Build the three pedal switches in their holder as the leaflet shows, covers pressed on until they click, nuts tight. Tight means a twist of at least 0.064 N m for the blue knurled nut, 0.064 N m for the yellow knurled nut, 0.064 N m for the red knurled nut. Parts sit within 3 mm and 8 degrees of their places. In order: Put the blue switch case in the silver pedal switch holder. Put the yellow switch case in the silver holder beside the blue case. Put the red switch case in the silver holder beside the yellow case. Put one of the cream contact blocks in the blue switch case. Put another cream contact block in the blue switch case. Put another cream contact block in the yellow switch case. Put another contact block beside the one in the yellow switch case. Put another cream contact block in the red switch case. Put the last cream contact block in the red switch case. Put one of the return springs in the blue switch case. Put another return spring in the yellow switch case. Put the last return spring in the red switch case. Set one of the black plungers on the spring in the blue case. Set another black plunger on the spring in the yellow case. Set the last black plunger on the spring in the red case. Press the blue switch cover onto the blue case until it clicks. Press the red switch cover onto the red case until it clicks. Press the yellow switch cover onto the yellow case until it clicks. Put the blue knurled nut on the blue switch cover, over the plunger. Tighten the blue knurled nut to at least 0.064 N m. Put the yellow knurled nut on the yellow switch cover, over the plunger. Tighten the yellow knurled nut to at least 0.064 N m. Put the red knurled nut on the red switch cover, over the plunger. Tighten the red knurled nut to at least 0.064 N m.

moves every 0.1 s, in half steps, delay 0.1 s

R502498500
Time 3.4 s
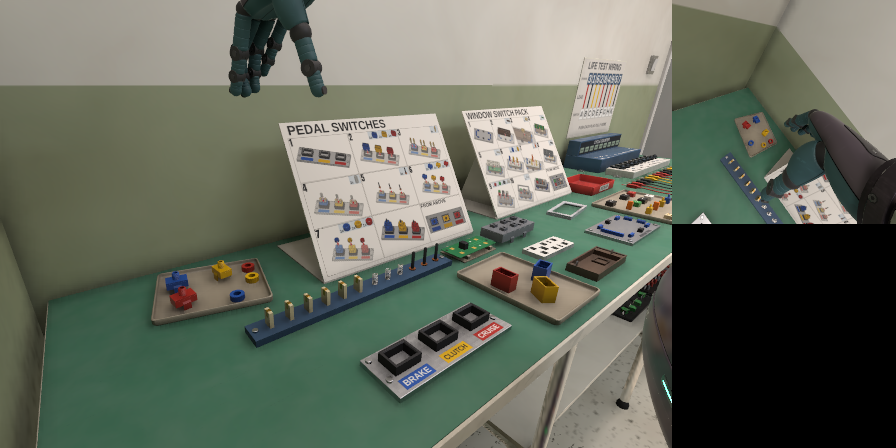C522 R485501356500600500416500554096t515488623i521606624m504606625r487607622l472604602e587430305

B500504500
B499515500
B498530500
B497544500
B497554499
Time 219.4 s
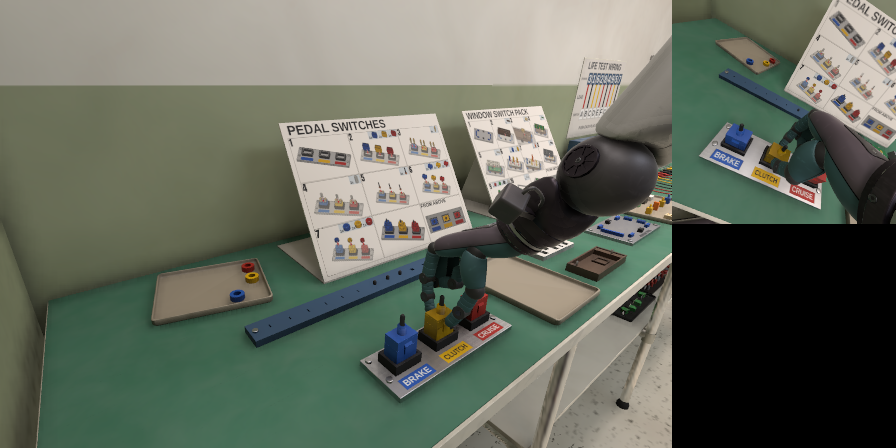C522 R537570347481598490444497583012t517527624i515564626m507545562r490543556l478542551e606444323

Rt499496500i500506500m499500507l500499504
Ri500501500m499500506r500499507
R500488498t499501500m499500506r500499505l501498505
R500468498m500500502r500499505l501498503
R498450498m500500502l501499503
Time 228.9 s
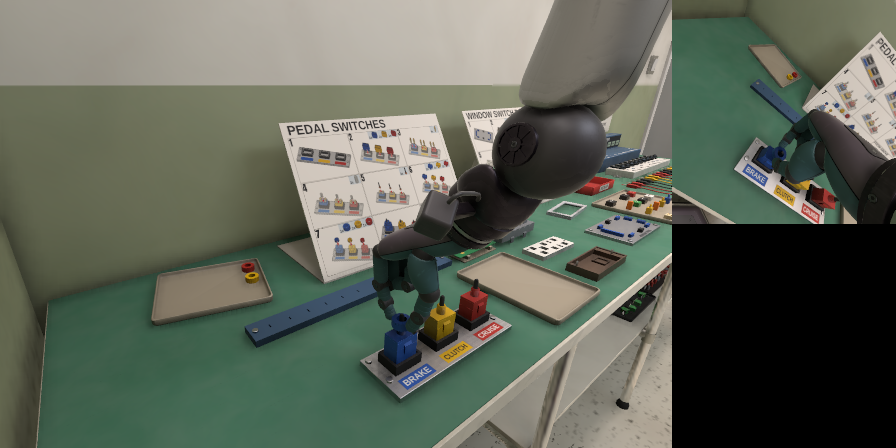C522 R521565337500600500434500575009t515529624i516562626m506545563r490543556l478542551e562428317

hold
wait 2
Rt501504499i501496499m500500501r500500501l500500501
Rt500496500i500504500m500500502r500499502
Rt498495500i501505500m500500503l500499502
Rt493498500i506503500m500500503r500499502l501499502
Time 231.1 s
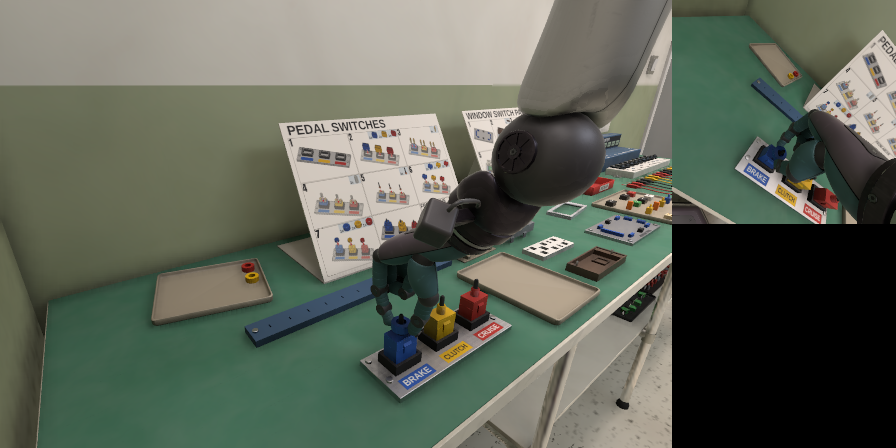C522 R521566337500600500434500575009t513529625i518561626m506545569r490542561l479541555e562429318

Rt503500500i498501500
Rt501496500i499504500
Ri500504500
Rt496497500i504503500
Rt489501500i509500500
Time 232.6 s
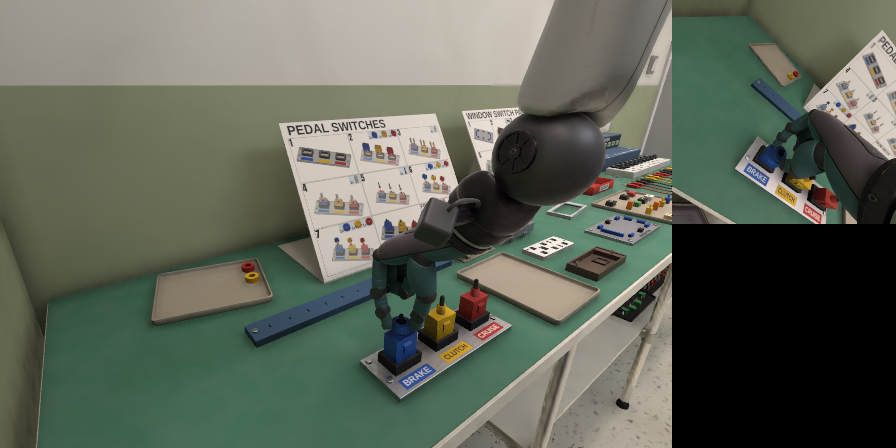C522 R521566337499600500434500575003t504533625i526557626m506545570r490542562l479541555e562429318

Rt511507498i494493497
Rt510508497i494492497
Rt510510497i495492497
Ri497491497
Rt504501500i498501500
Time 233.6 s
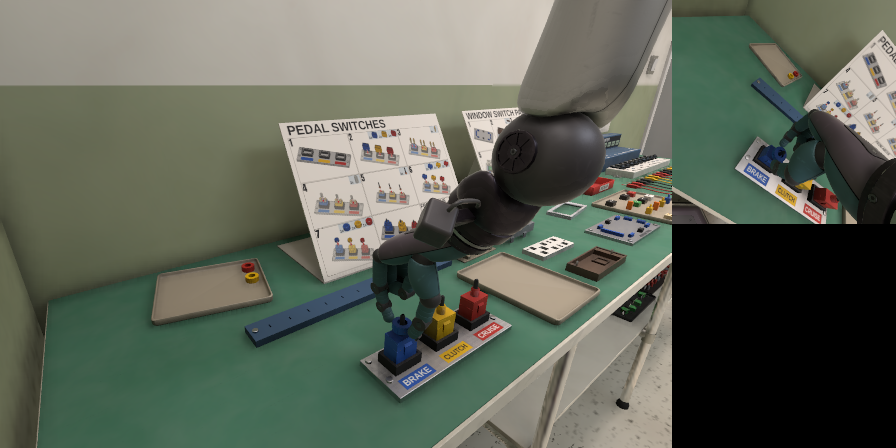C522 R521566337500600500434500575015t516525624i516566626m506545570r490542562l479541555e562429318

Rt486507500i514493500
Rt491508500i508493500
Rt499509499i501492499
Rt506510499i495490498
Rt508510498i494489497
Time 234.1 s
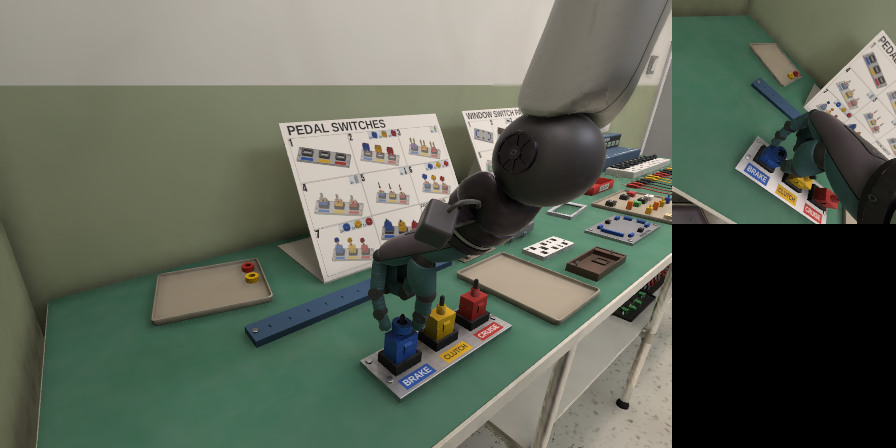C522 R521566336500600500434500575002t501534624i529557626m506545570r490542562l479541555e562429318

Rt509506500i496493498
Ri496494498
Rt510505499i495494497
Rt510506498i494494497
Rt511506498i494493497
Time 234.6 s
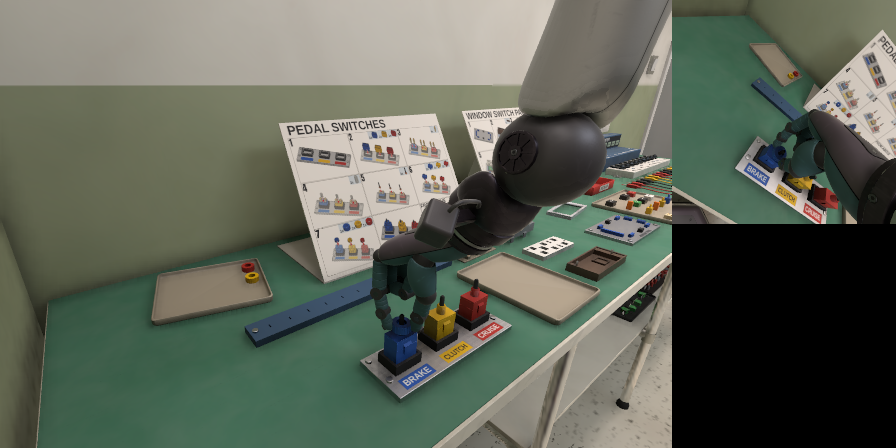C522 R521566336500600500434500575004t505533625i525558626m506545570r490542562l479541555e562429318

Rt511508497i494493497
Rt510509497i495492497
Rt509510497i496491497
Rt507511497
Rt503499500i498502500
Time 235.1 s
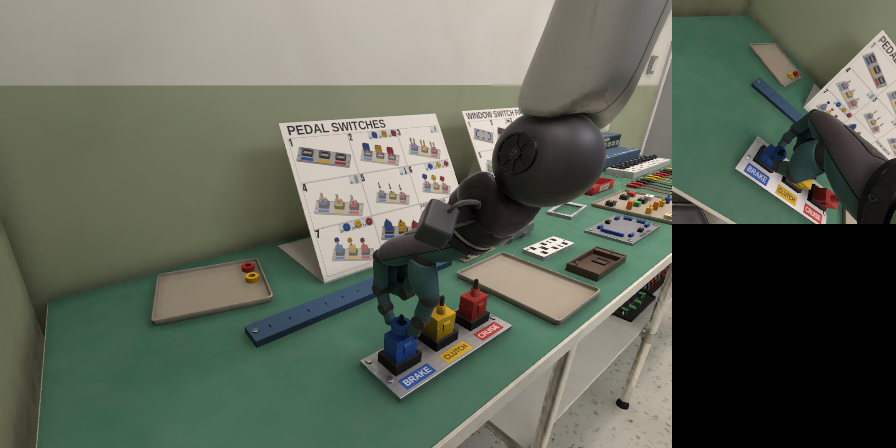C522 R521566337499600500434500575009t515529625i516561626m506545570r490542562l479541555e562429318

Rt501496500i499505500
Rt500496500
Rt495498500i505503500
Rt488502500i510499500
Rt485506500i514495500
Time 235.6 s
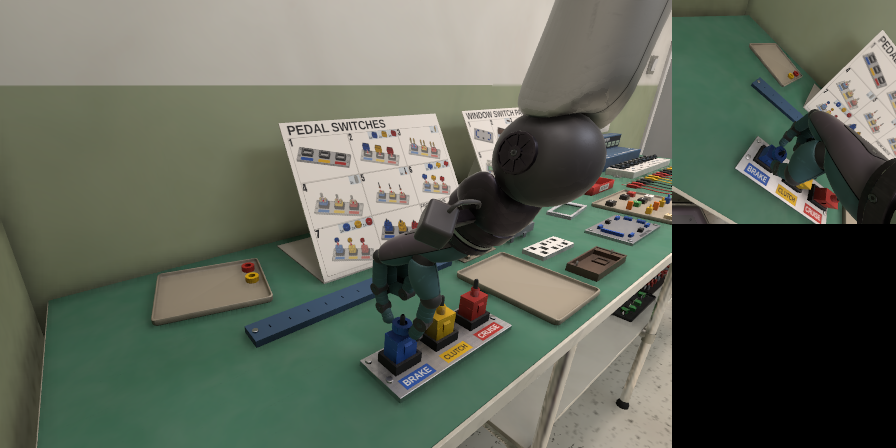C522 R521566336500600500434500575016t514525625i518566626m506545570r490542562l479541555e562429318

Rt488508499i511492499
Rt496508499i504492499
Rt503510499i497490498
Rt508510499i494490498
Rt509506500
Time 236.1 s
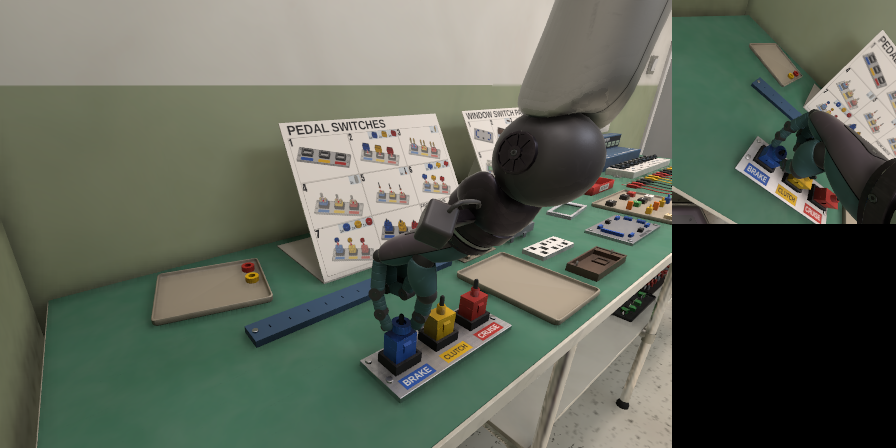C522 R521566336500600500434500575001t502535624i528556625m506545570r490542562l479541555e562429318

Ri496494498
Rt509505499i495494497
Rt509506498i494494497
Rt510506498i494494497
Rt511507498i494493497
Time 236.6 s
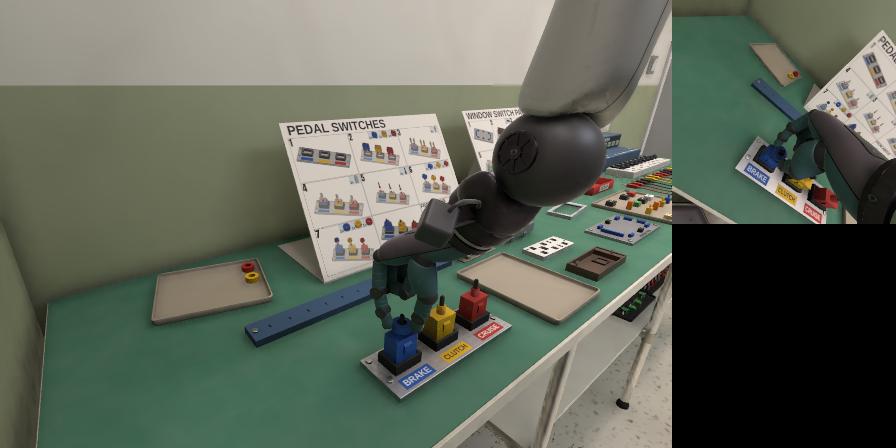C522 R521566336500600500434500575005t506532624i524558626m506545570r490542562l479541555e562429318

Rt511509497i495492497
Rt510510497i496491497
Rt508511497i497491497
Rt503500500i497501500
Rt502497500i499504500
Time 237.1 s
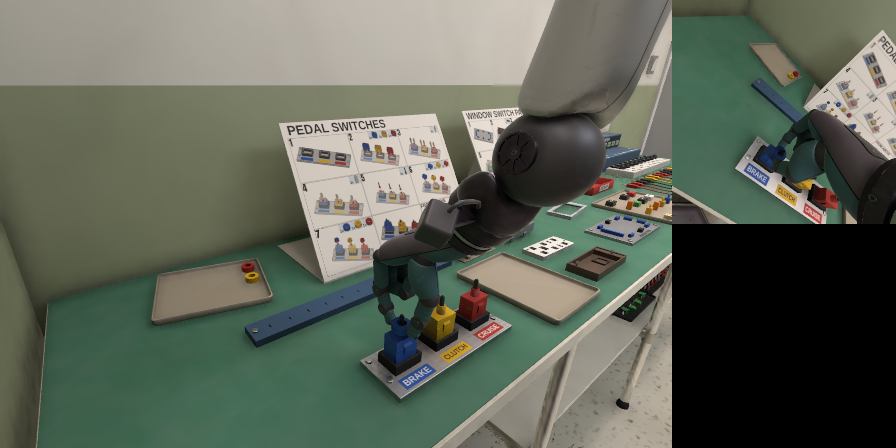C522 R521566337500600500434500575010t516528625i516561626m506545570r490542562l479541555e562429318

Rt501496500i500505500
R500500500t497497500i502503500
Rt491500500i508501500
Rt486504500i513496500
R502500498t486508500i513493500
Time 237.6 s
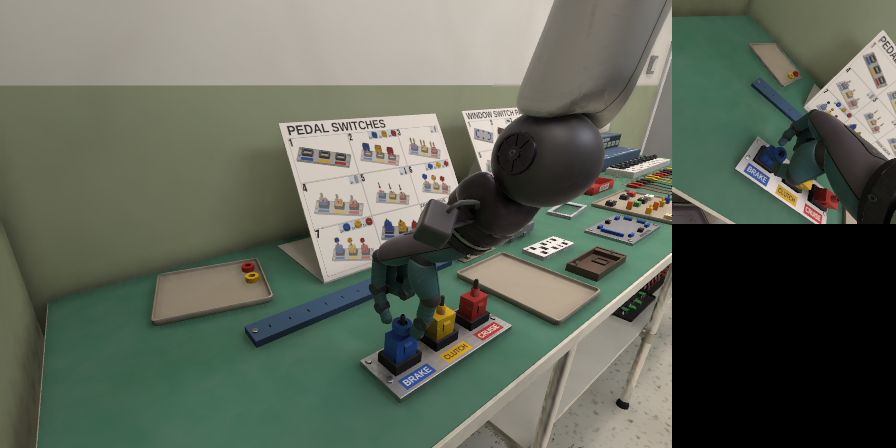C522 R521567337500600500434500575015t511525625i520565626m506545570r490542562l479541555e562429318

Rt492508499i507492499
Rt501510499i500491499
Rt507510499i495490498
Rt508510499i494490498
Rt509505500i495493498
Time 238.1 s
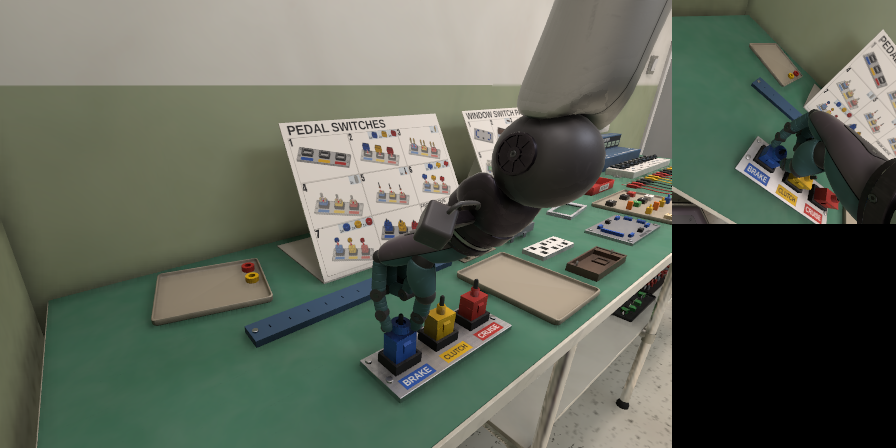C522 R521567337500600500434500575000t503535624i528556626m506545570r490542562l479541555e562429319

Rt509505499i495494497
Rt510505499i495494497
Rt510506498i494494497
Rt510507498i494493497
Rt511508497i494493497
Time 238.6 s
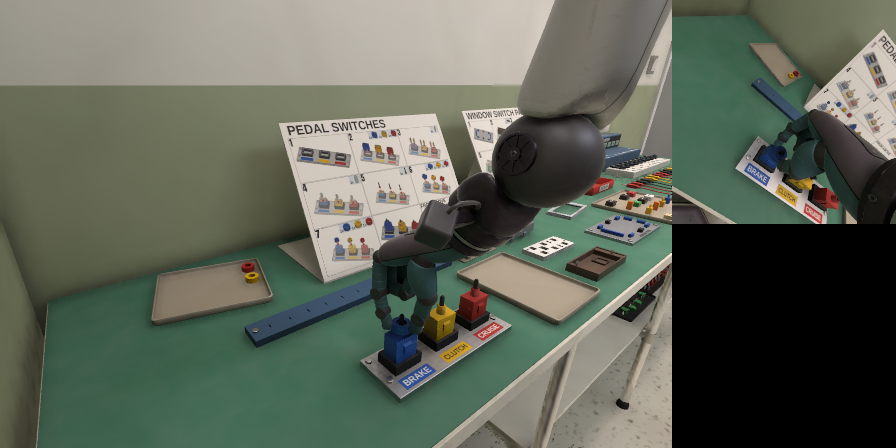C522 R521567336500600500434500575006t507531625i523559626m506545570r490542562l479541555e562429319

Rt510509497i495492497
Rt509511497
hold
Rt502499500i498502500
Rt501496500i498505500
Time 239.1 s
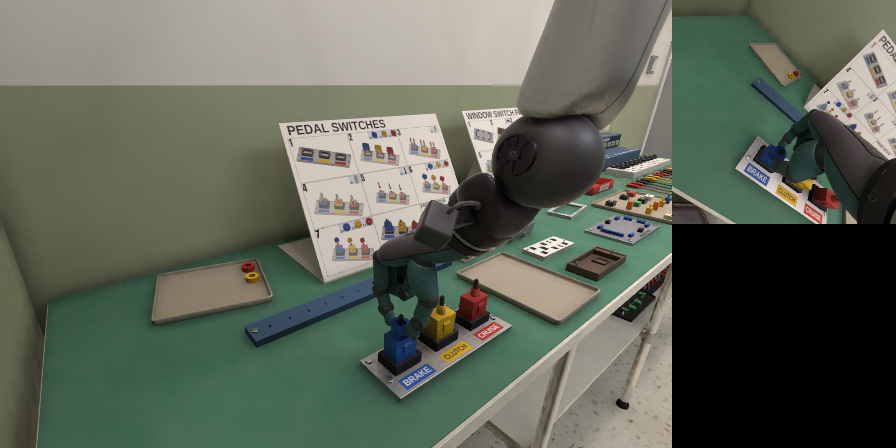C522 R521567337499600500434500575010t516529625i516561626m506545570r490542562l479541555e562429319

Rt499496500i499504500
Rt494498499i506502499
Rt488502500i512498500
Rt485506500i514495500
Rt489508500i510493500
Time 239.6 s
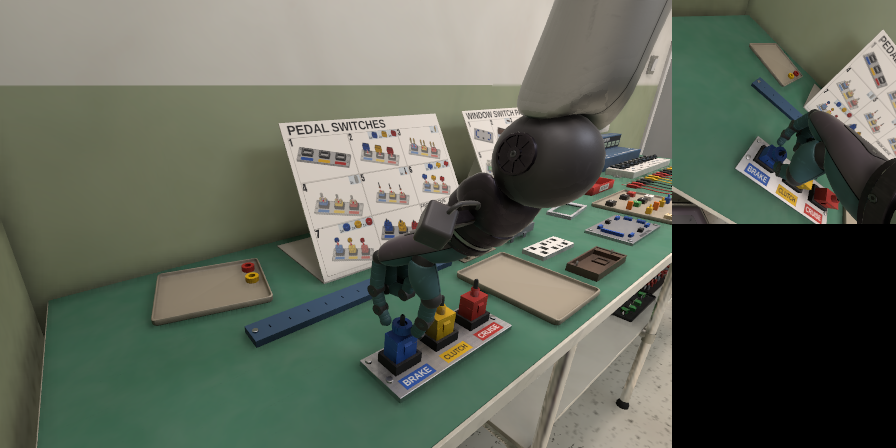C522 R521567336500600500434500575014t508526625i524564626m506545570r490542562l479541555e562429319

Rt497509499i502492499
Rt505510499i496490498
Rt509510499i494489497
Rt509506500i495493498
hold
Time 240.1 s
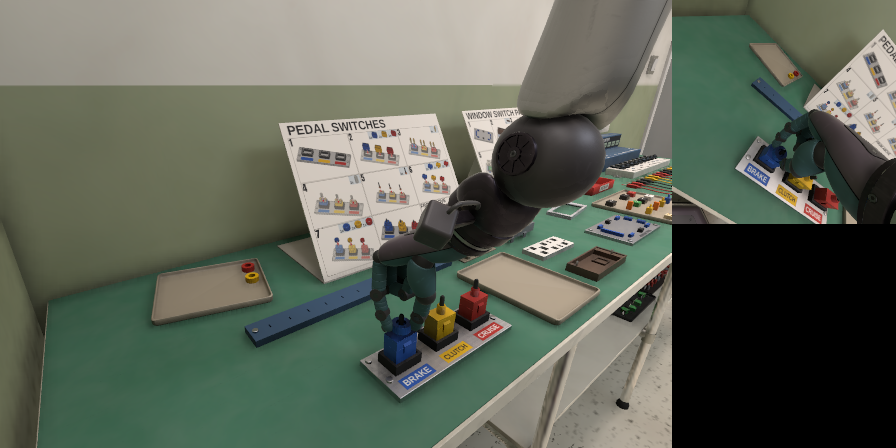C522 R521567337500600500434500575001t503535624i528556626m506545570r490542562l479541555e562429319

Rt509505499i495494498
Rt510506498i495494497
Rt511507498i494494497
Rt511508498i494493497
Rt510509497i494492497
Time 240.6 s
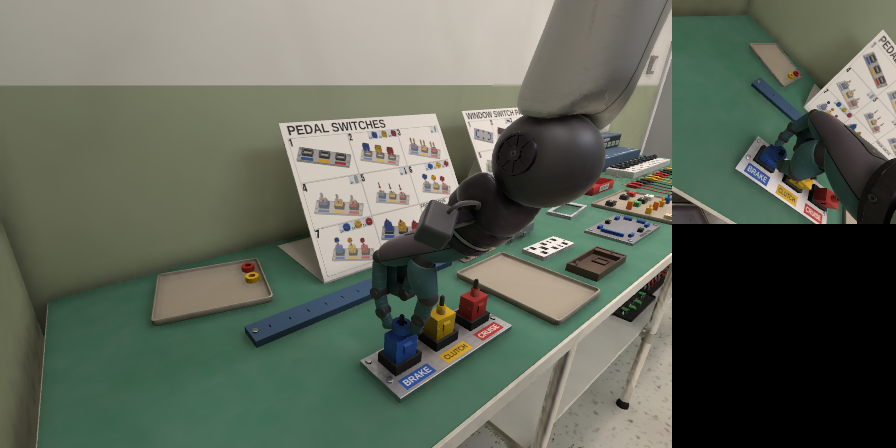C522 R521567336500600500434500575007t508530625i522559626m506545570r490542562l479541555e562429319

Rt509510497
Rt508511497
Rt503500499i498501500
Rt502497499i499505500
hold
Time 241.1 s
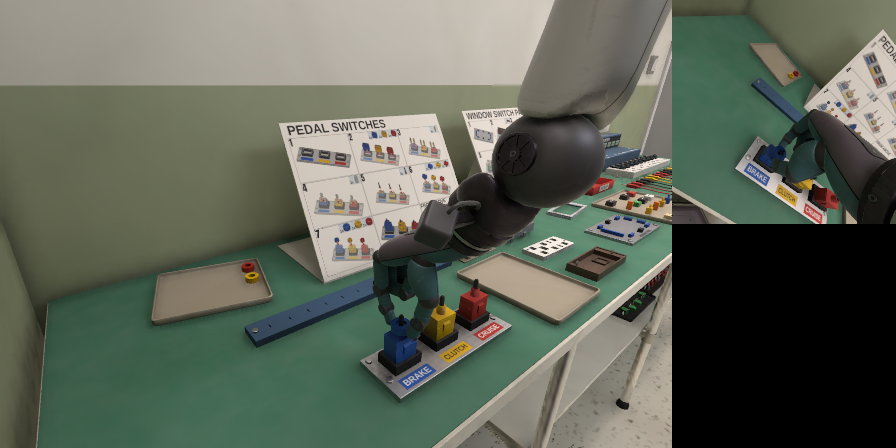C522 R521567337500600500434500575011t516527625i515562626m506545570r490542562l479541555e562429319

Rt496498500i503503500
Rt489501500i509500500
Rt485505500i514496500
Rt487507500i513493500
Rt494508500i506492499
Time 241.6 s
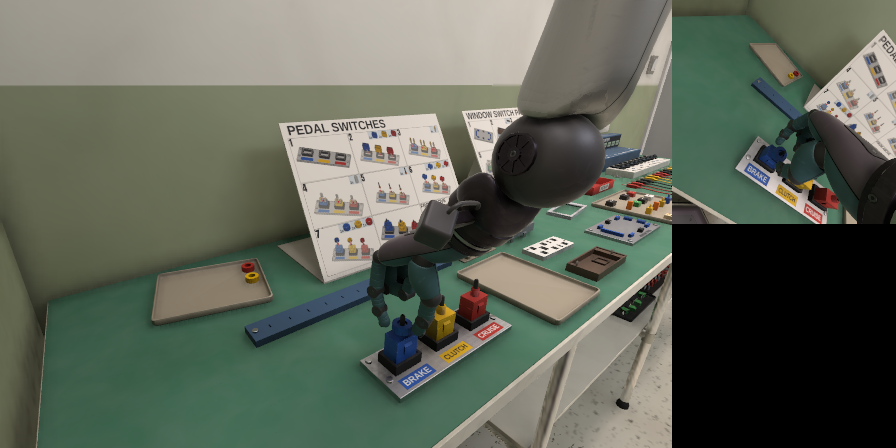C522 R521567336500600500434500575011t505528624i526563626m506545570r490542562l479541555e562429319

Rt502509499i498491498
Rt508511499i494489497
Rt509507500i494492498
Ri495493498
Rt509505500i495494498
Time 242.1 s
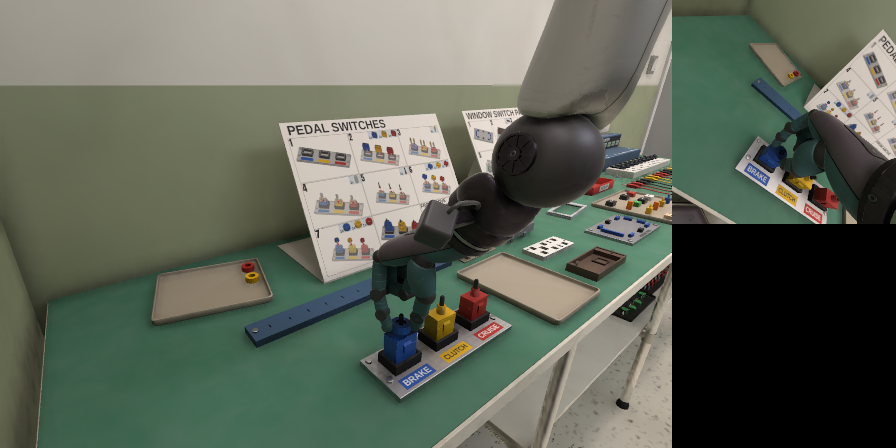C522 R521567337500600500434500575001t503534624i527556626m506545570r490542562l479541555e562429319

Rt509506498i495494497
Rt511506498i495494497
Rt511507497i494493497
Rt511508497i494493497
Rt510510497i495492497
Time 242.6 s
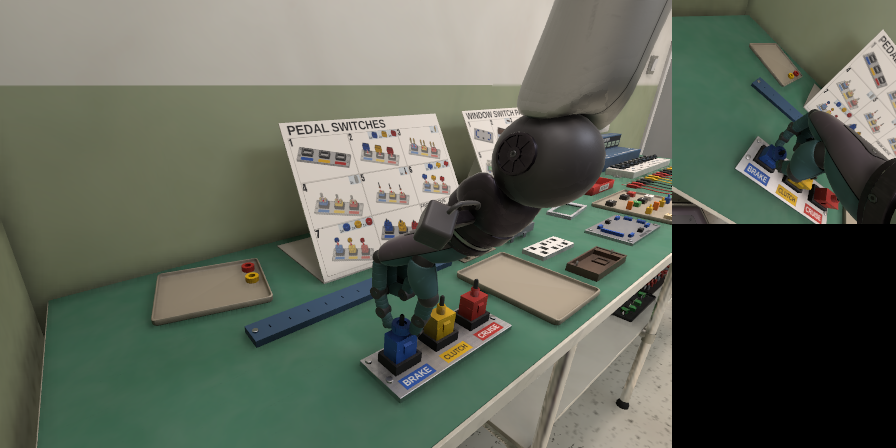C522 R521567337500600500434500575008t509530625i521560626m506545570r490542562l479541555e562429319

Rt508511497
Rt504501500i498500500
Rt502498500i499503500
Rt501496500i499505500
Rt498497499i501504499
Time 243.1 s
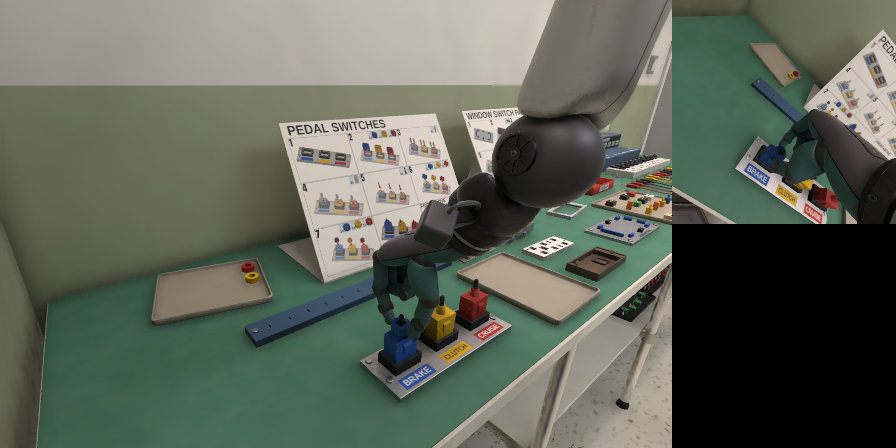C522 R521567337500600500434500575012t516527625i515563626m506545570r490542562l479541555e562429319

Rt492499500i507501500
Rt486503500i512497500
Rt486507500i514493500
Rt491508500i508492500
Rt499509499i501492499
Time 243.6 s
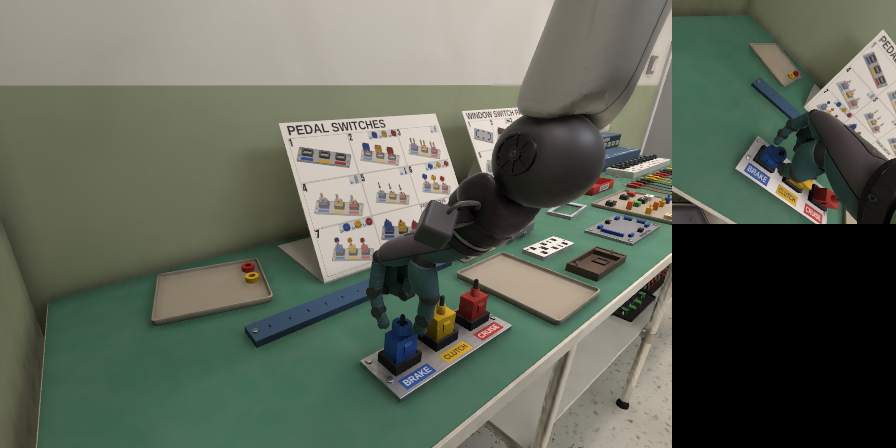C522 R521567336500600500434500575009t502529625i529561626m506545570r490542562l479541555e562429319

Rt506510499i495490498
Rt509510499i494490497
Rt509506500i496493498
Ri496494498
Rt509505499i495494498
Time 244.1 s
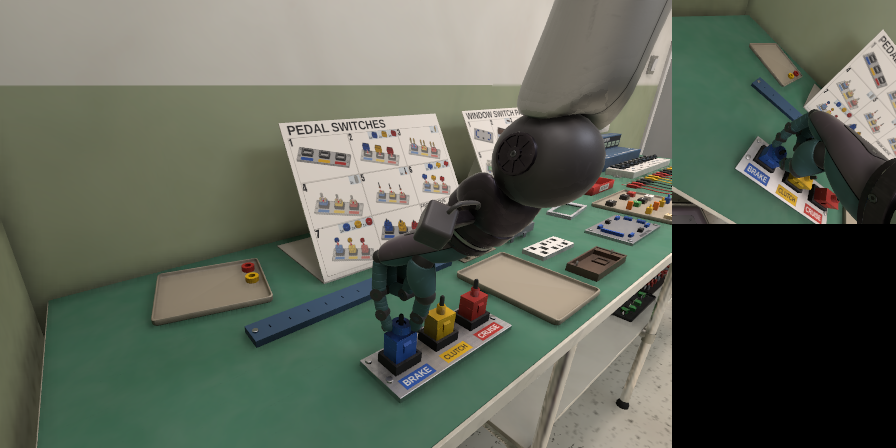C522 R521567337500600500434500575001t504534625i527556626m506545570r490542562l479541555e562429319

Rt510506498i494494497
Rt511506498i494494497
Rt511508497i494493496
Rt510509497i494492497
Rt509510497
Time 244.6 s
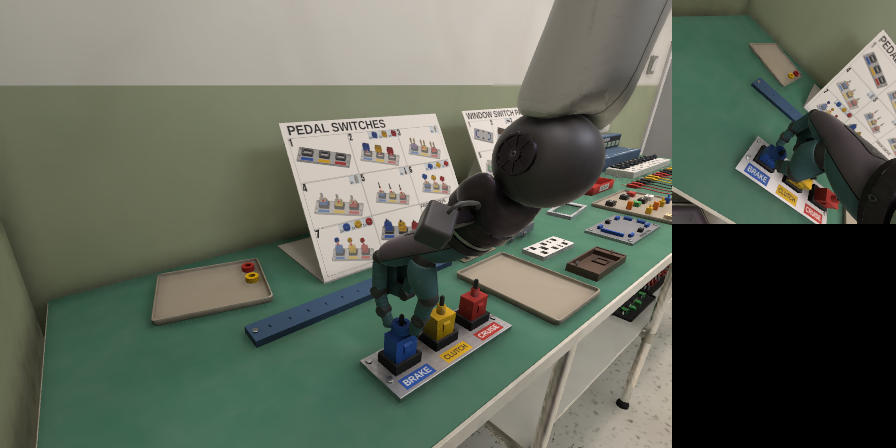C522 R521567336500600500434500575008t511529625i520560626m506545570r490542562l479541555e562429319

Rt507511497
Rt503499500i499501500
Rt501496500i499504500
Rt500496500
Rt495498500i505503500
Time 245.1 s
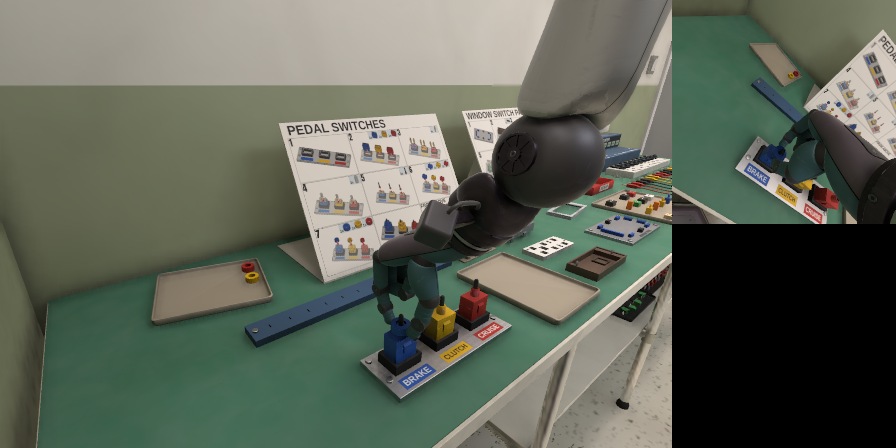C522 R521567337500600500434500575013t516527625i515564626m506545570r490542562l479541555e562429319

Rt489501500i511499500
Rt485506500i514495500
Rt488508499i511493499
Rt495509499i504492499
Rt503510499i497491498
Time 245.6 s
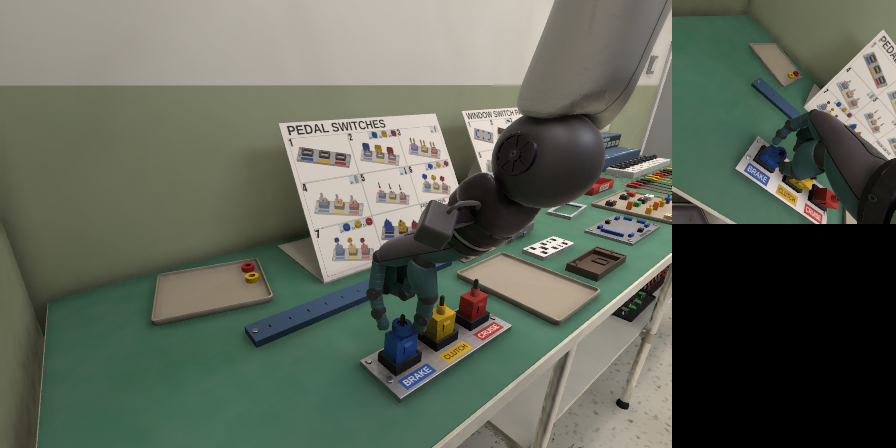C522 R521567336500600500434500575007t501531624i530560626m506545570r490542562l479541555e562429319

Rt508510499i494489498
Rt509506500i495492498
Rt509505500i496493498
Rt509505499i495494497
Rt510506498i494494497
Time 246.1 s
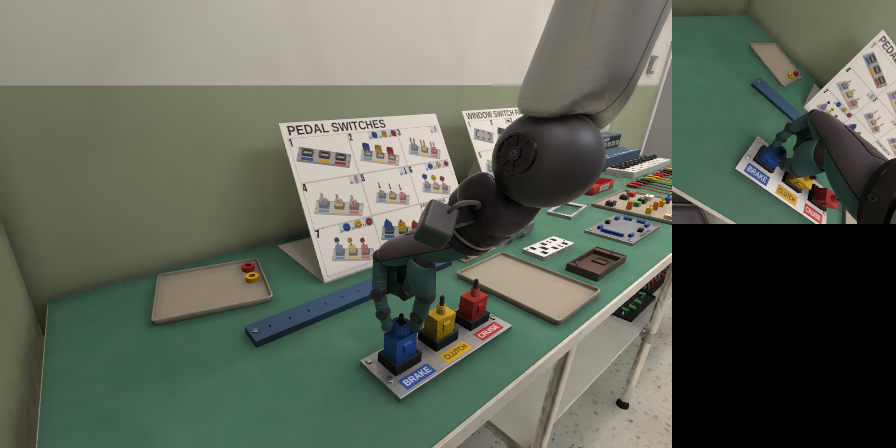C522 R521567337500600500434500575002t504534625i527556626m506545570r490542562l479541555e562429319

Rt511506498i494494497
Rt511507498i494493497
Rt510509497i494492497
Rt509510497
Rt508511497i497491497
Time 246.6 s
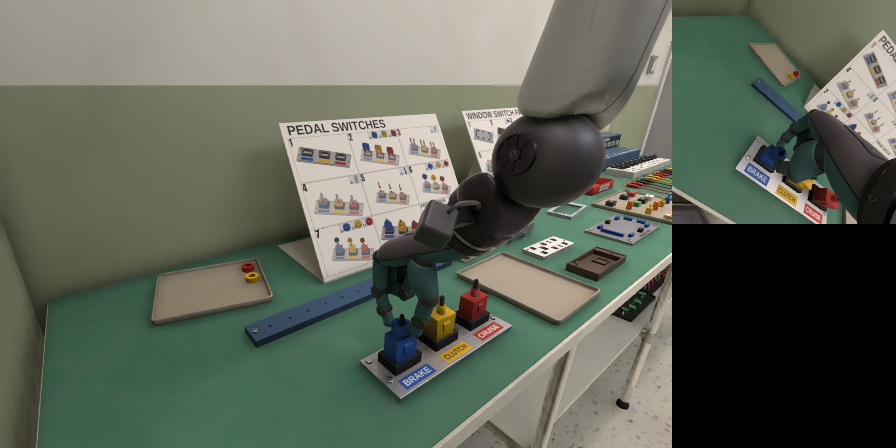C522 R521567336500600500434500575009t512529625i518561626m506545570r490542562l479541555e562429319

Rt504500500i498501500
R502500498t502498500i498504500
Rt501496500i499505500
Rt497497499i502503499
R500500500t491500500i508501500
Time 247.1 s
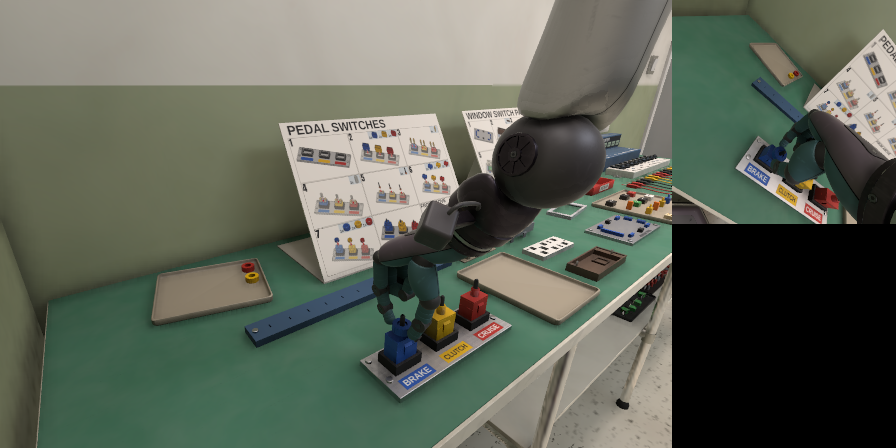C522 R521567336500600500434500575014t516526625i515565626m506545570r490542562l479541555e562430319

Rt486504500i513496500
Rt486507500i513493500
Rt493508499i508492499
Rt501510499i500491499
Rt507511499i495490498
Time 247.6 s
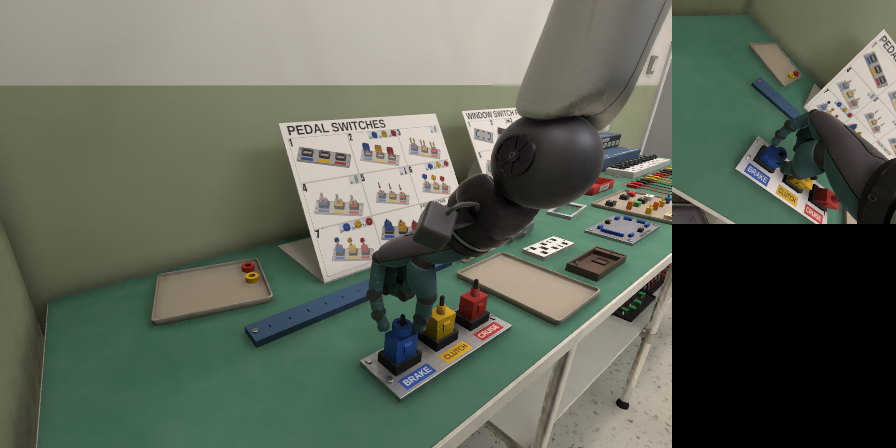C522 R521567337500600500434500575005t501532624i530558625m506545570r490542562l479541555e561430319

Rt508510499i494490498
Rt508506500i495493498
Rt509505499i495494497
Rt510505499i495494497
Rt510506498i494494497
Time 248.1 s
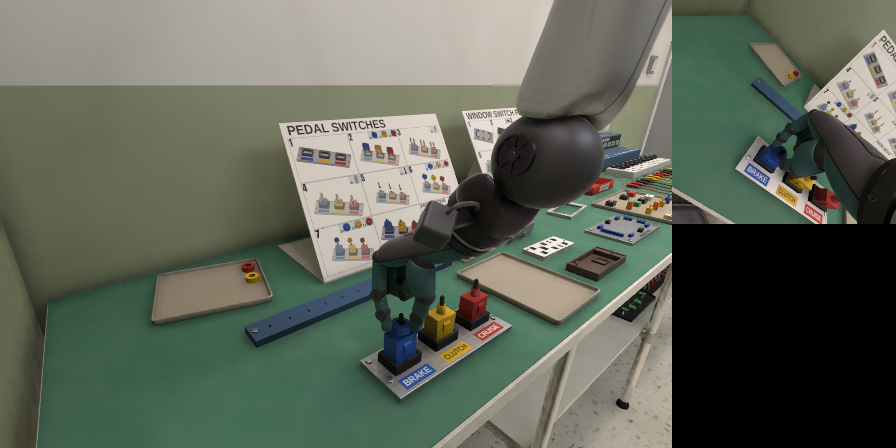C522 R521567337500600500434500575003t504533625i526557626m506545570r490542562l479541555e561430319

Rt511507498i494494497
Rt511508498i494493497
Rt510509497i495492497
Rt509510497
hold
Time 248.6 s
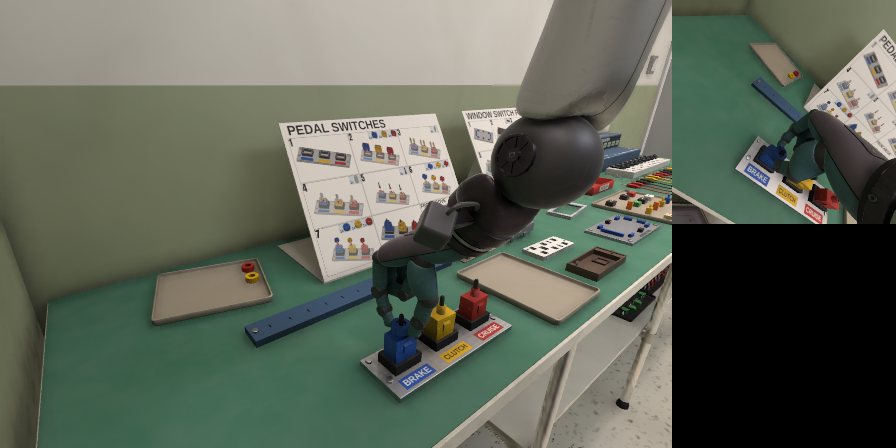C522 R521567337500600500434500575009t513529625i517561626m506545570r490542562l479541555e561430319

Rt503499500i499502500
Rt501496500i498505500
Rt499496500i500505500
Rt493498500i505502500
Rt487503500i511498500
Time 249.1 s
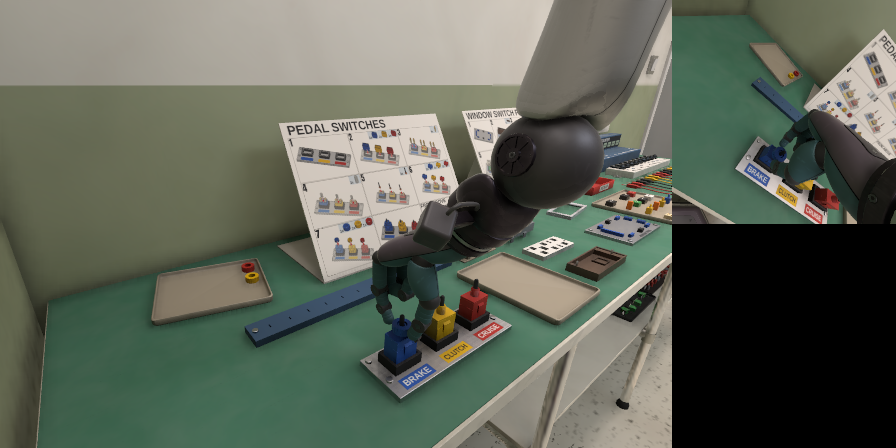C522 R521567337500600500434500575015t516525625i516565626m506545570r490542562l479541555e561430319

Rt485507500i514494500
Rt490508499i510493499
Rt498509499i503492499
Rt505510499i496490498
Rt508510499i494489498
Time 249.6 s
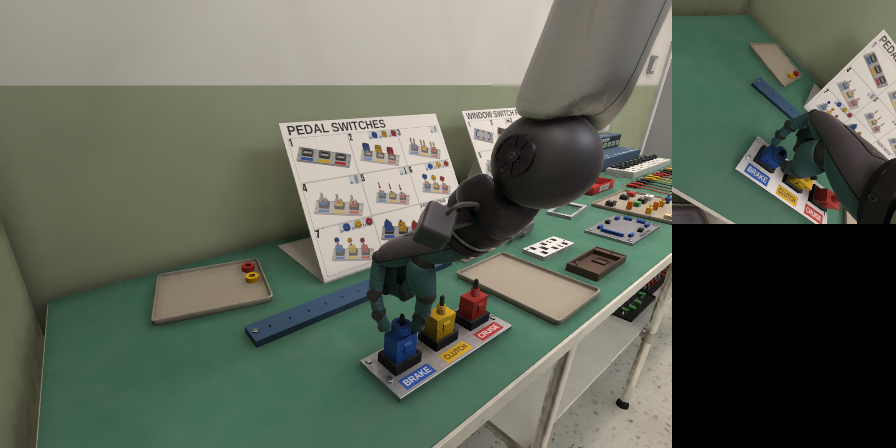C522 R521567337500600500434500575003t501534624i530557625m506545570r490542562l479541555e561430319

Rt509506500i495493498
R502500498
Rt509505499i495494497
Rt510506498i495494497
Rt511506498i494494497
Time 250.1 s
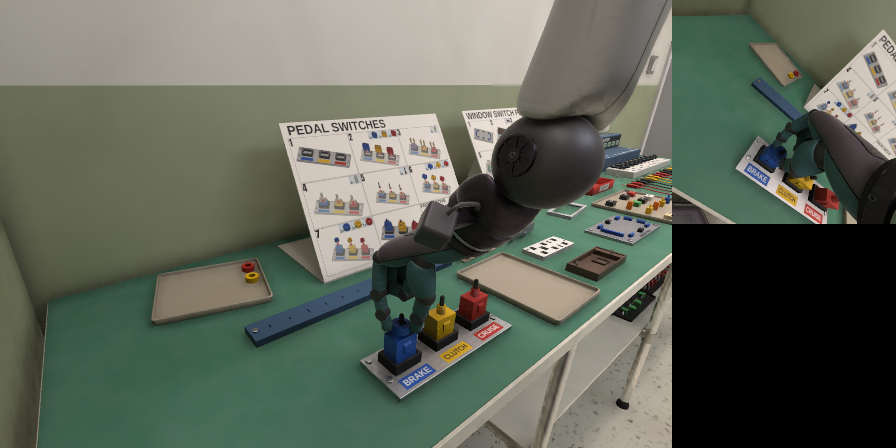C522 R521567337500600500434500575003t504533625i526557626m506545570r490542562l479541555e561430319

Rt511507497i494493497
Rt511509497i494492497
Ri495491497
Rt508511497
Rt503500500i498501500
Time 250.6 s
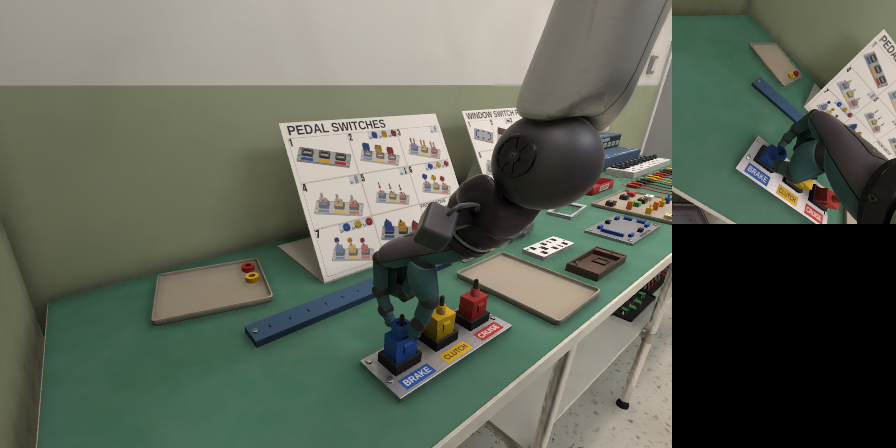C522 R521567337500600500434500575010t514528625i516561626m506545570r490542562l479541555e561430319

Rt502497500i500504500
Rt500496500i499505500
Rt496498500i503503500
Rt489501500i509500500
Rt485505500i514496500
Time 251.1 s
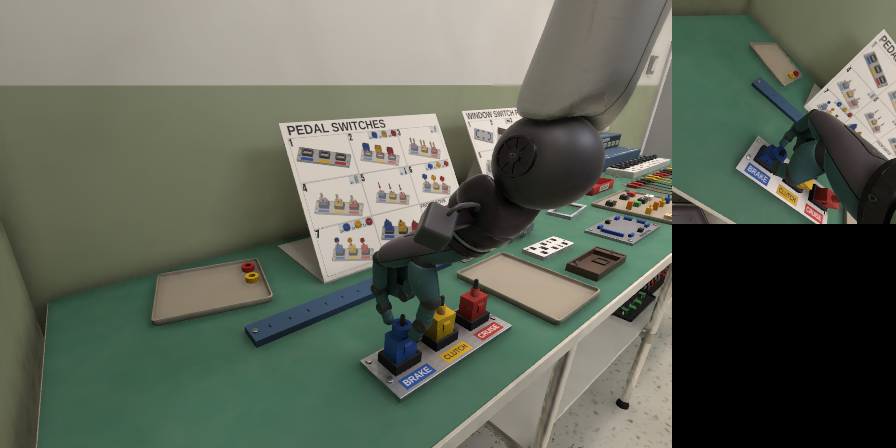C522 R521567336500600500434500575015t514525625i517565626m506545570r490542562l479541555e561430319

Rt487507500i513493500
Rt494508499i506492499
Rt503510499i499491498
Rt508511498i494489497
Rt509507500i494492498
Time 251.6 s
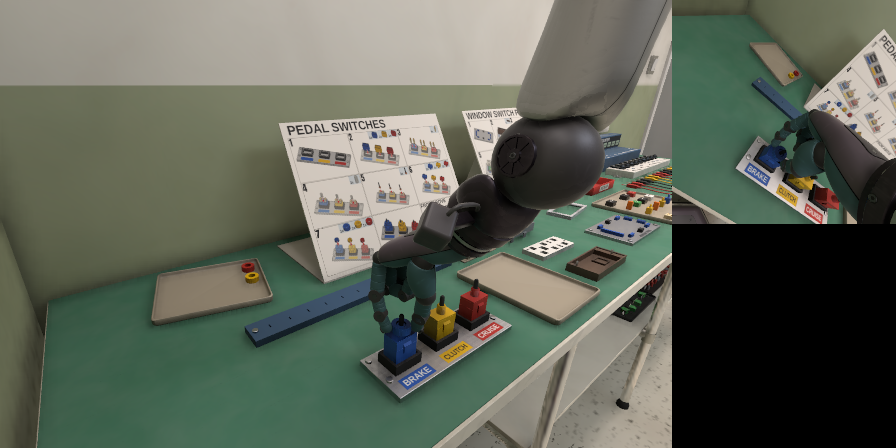C522 R521567337500600500434500575001t502535624i529556625m506545570r490542562l479541555e561430319

Rt509505500
Ri495494498
Rt510506498i495494497
Rt510506498i494494497
Rt511507498i494493497
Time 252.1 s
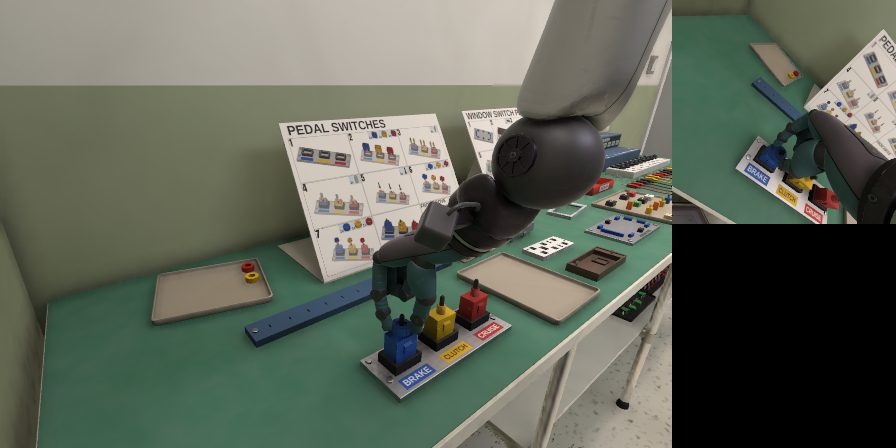C522 R521567337500600500434500575005t506532625i525558626m506545570r490542562l479541555e561430319

Rt510508497i494493497
Rt510510497i495492497
hold
Rt504501500i498501500
Rt502498499i499503500
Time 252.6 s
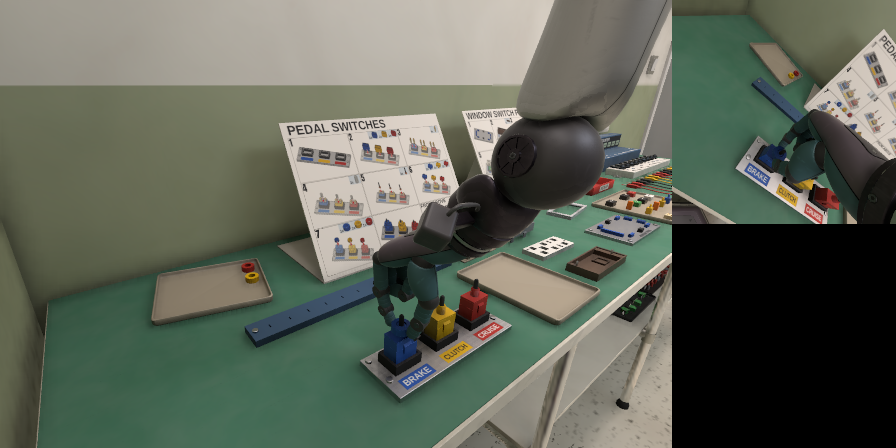C522 R521567337500600500434500575010t515528625i516561626m506545570r490542562l479541555e561430319

Rt501496499i499505500
Rt499497500i501503500
Rt492499500i507501500
Rt487503500i513497500
Rt485507500i514494500
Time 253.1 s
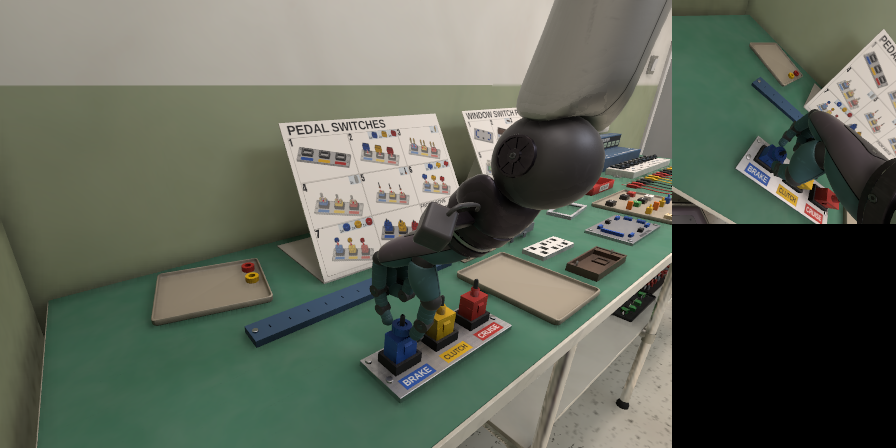C522 R521567336500600500434500575015t512525624i519565626m506545570r490542562l479541555e561430319

Rt491508500i509493500
Rt499509500i501491499
Rt506511499i495489497
Rt508510499i493489497
Rt509506500i495493498
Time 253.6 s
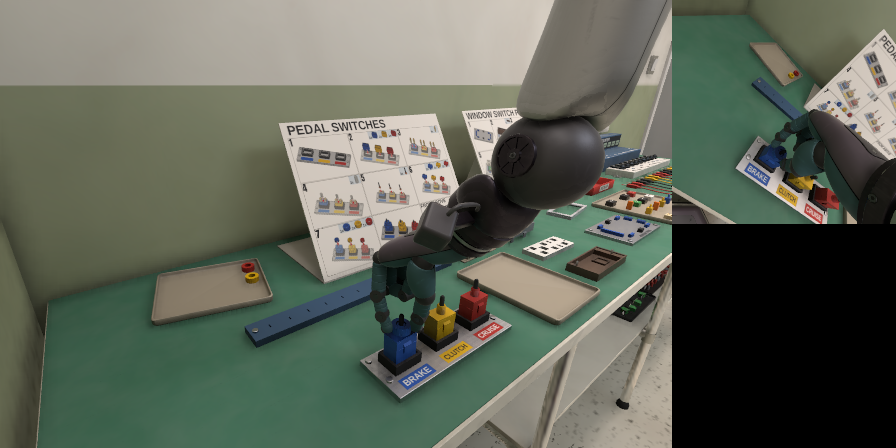C522 R521567337500600500434500575000t502535624i528555626m506545570r490542562l479541555e561430319

Ri495494498
Rt510505499i495494497
Rt510506498i494494497
Rt511507498i494493497
Rt511508497i494493497
